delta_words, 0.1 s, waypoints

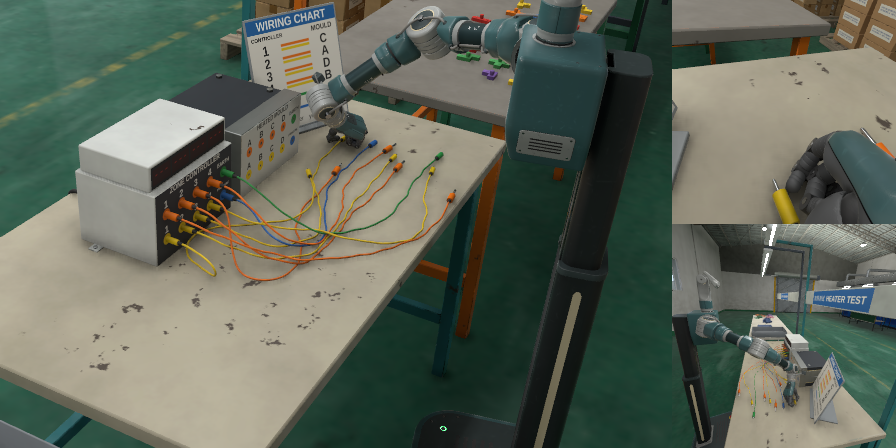R 101 1102 2200, -14 89 43, 95 0 31, 16, tips 18 25 106, 17 68 107, 6 44 74, -10 40 66, -21 39 60. Base. Camera 1948, 4 53 85, 100 -7 0

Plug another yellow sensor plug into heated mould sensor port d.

R right 1 down 3 tipaway 0 close 3t500501500i500497501m500500500r500501499l499500500 B500500500
